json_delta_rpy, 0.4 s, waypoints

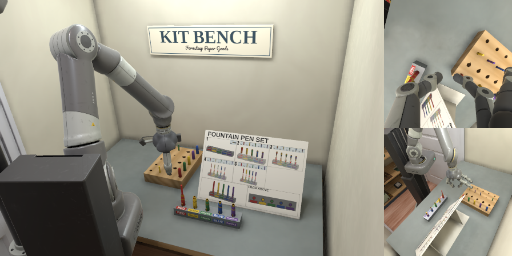R 452 -137 153, 6 1 -100, 98 19 6, 24, tips 0 -25 175, 30 124 158, 0 22 178, -30 124 157. Base. Camera -603 -365 875, 89 10 -45, 8 -100 -6

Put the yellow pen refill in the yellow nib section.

{"arm": {"position": {"x": 104.6, "y": 66.4, "z": -38.9}, "rotation": {"roll": 0.2, "pitch": -0.5, "yaw": 0.1}, "thumb": {"thumb_x": 0.0, "thumb_y": -0.1, "thumb_z": -0.1}, "middle": {"middle_x": 0.0, "middle_y": 1.0, "middle_z": 0.0}, "ring": {"ring_x": 0.0, "ring_y": -0.4, "ring_z": 0.3}}, "base": {"forward": -0.1, "left": 0.0, "turn_left": 0.0}}
